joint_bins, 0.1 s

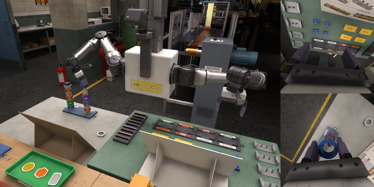R joints 66 141 -89 133 109 -87 35, 34 -517 293, -29 30 -91, 73 68 0, 52. L joints 94 106 -70 133 105 -108 29, 249 481 405, 0 0 -100, 0 -100 0, 94. Torso joints 387. Base. Camera 1129 382 865, -83 -34 -44, -38 92 2

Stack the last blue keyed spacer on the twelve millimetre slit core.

128 128 128 128 128 128 128 114 128 128 128 128 128 128 128 255 128 128 128 128
